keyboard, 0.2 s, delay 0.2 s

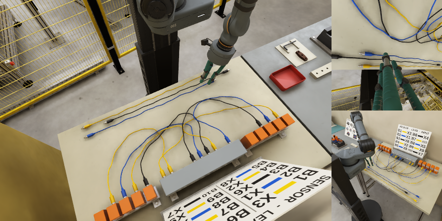R 170 749 546, -23 97 -11, -7 -13 -99, 30. Base. Camera 1683, -3 89 45, 100 4 0

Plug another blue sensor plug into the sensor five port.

> d12 f16 w11
